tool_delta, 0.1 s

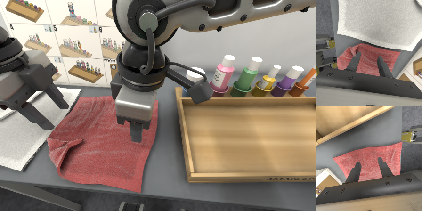R -38 243 172, -13 99 2, -14 0 -99, 49. L -230 241 200, 11 99 -2, 9 1 100, 49. Base. Head 6 47. Camera 300, 0 73 68, 100 0 0

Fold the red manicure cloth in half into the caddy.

R500499499500500500500 L502502501500498505500 E499500
